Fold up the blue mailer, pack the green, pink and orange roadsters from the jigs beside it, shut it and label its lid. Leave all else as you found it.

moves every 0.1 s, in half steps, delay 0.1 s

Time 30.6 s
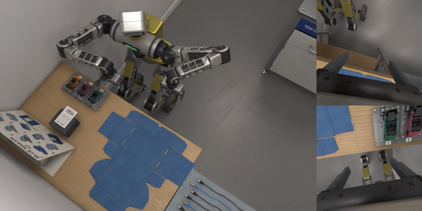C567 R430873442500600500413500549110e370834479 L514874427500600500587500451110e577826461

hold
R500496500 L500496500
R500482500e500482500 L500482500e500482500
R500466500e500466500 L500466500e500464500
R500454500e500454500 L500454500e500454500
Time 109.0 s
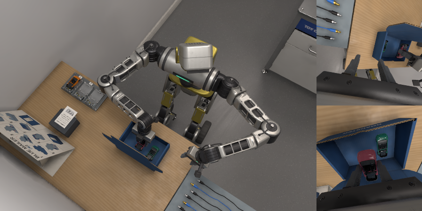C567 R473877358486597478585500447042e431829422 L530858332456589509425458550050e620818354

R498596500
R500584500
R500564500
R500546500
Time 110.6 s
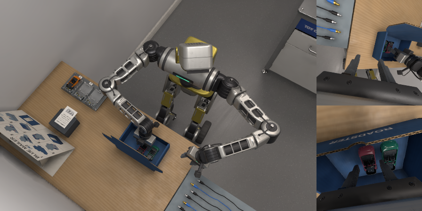C567 R473889358486596478585500447056e430833423 L530858332456589509425458550050e620818354

R456422535
R413460569
R385484591e427494621
R382490595502500500516e438494634
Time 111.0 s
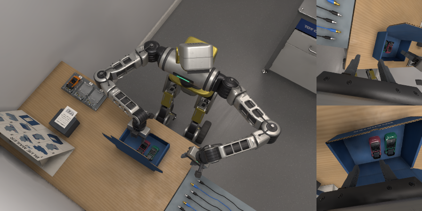C567 R464876366486596478585500447056e424829432 L530859332456589509425458550050e620818354

R387492594
R391496594502502500500
R396500595
R400506596500504500500
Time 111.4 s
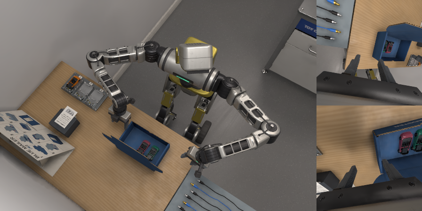C567 R439873386486597478585500447072e413829461 L530858332456589509425458550050e620818354

R404508595500504500500
R406508595500504500500
R406508595502504502500
R405508593502504502500
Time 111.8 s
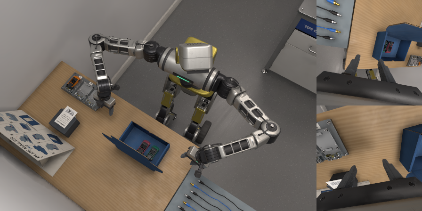C567 R418875406486597478583499445072e414832489 L530858332456589509425458550050e620818354

R404510593500504500500
R404510595500504500500
R406508595500504500500
R406506595500504500500
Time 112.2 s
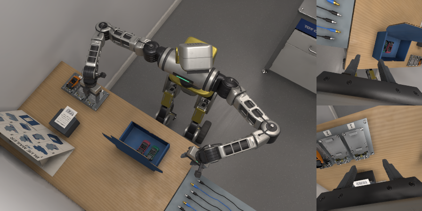C567 R395877429485597478582499442072e423833511 L530858332456589509425458550050e620818354

R406508595500504502500
R406508595502504502500
R405508593502504502500e511506516 Le502500500
R407508591500504500500
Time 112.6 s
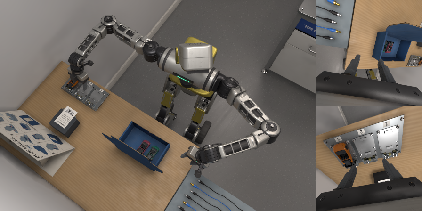C567 R378878447485597479580500440072e427832517 L530858332456589509425458550050e620818354

R436506563
R475504527
hold
hold
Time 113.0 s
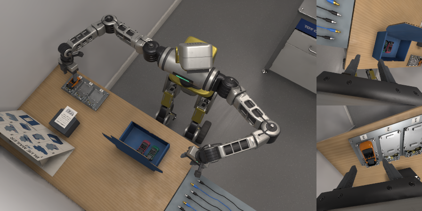C567 R364880460485597479579499439072e428833518 L530858332456589509425458550050e620818354

hold
hold
R503534495500488500500
R505566493500478500500
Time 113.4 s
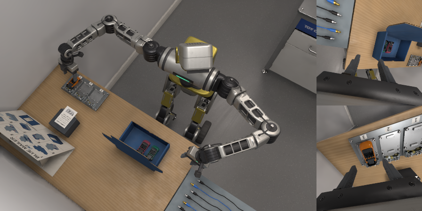C567 R364880460484597479580500439072e428833518 L530858332456589509425458550050e620818354

R503564495500482500500
R500544498
R500532500
R500530500
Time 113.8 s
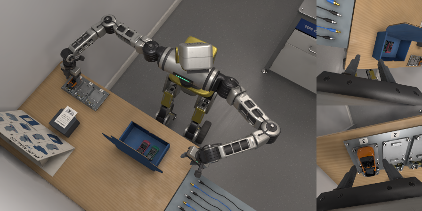C567 R365892459487597478585500448072e427833517 L530858332456589509425458550050e620818354

R500518500
R500506500
hold
R500500500500500500465
hold
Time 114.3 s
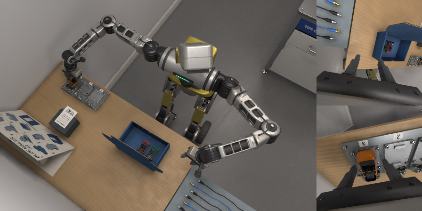C567 R365896459487597478585500448072e427833517 L530858332456589509425458550050e620818354

hold
hold
hold
R500500500500500500493
R500500500500500500504
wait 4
R502464500
R509430492
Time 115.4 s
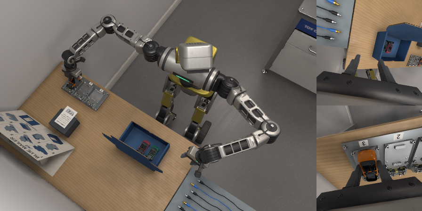C567 R365896459487597478585500448042e427833517 L530858332456589509425458550050e620818354

R539412460e500502502
R573418423e495504493
R597444398e486500482
R607476388e478498470
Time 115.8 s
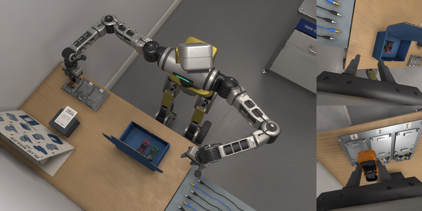C567 R373879451486597478585500448042e427833517 L530859332456589509424458550050e620818354

R611492386
R612496383
R612494383
R611494386
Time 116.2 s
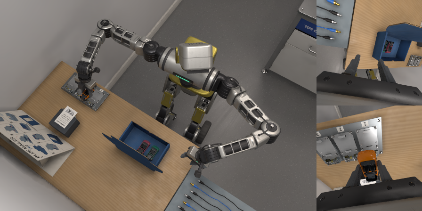C567 R399876424486597478585500448042e419832503 L530858332456589509424458550050e620818354

R609494386500502500500e463490387
R611494386e468486372
R611492384e480482359
R609496388
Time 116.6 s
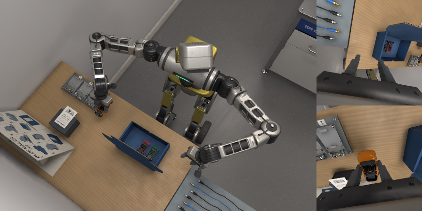C567 R420874402486597478585501447042e413831484 L529858332456589509424458550050e620818354

R601498400
R594502413
R584506427
R580508436
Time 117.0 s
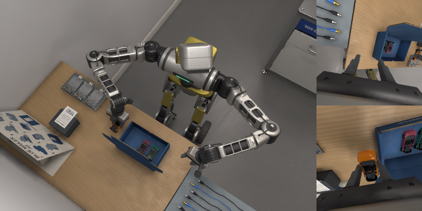C567 R444874379486597479585501447042e415829449 L530858332456589509424458550050e620818354

R578510441
R573510444
R544506465
R516502489
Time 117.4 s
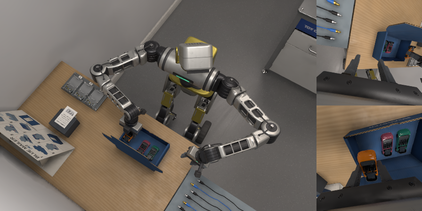C567 R460876367486597479585501447042e422829434 L530858332456589509424458550050e620818354

R500500500
hold
R498508500
R500546500e496516503
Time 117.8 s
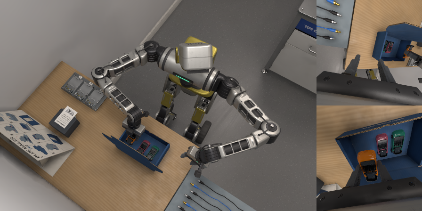C567 R460876366486597478585500447042e422829434 L530858332456589509425458550050e620818354

R500586500e498532500
R500598500
R500586500
R502560498
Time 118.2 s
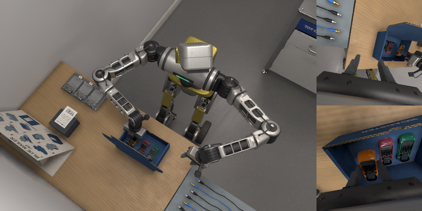C567 R460893366486597478585500447042e422837434 L530859332456589509424458550050e620818354

R502546500
R500524500
hold
hold
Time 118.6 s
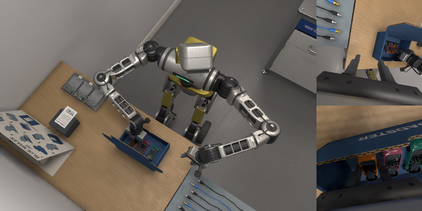C567 R460901366486597478585500447042e423840434 L530858332456589509425458550050e620818354

R500500500500500500514
hold
hold
R500500500
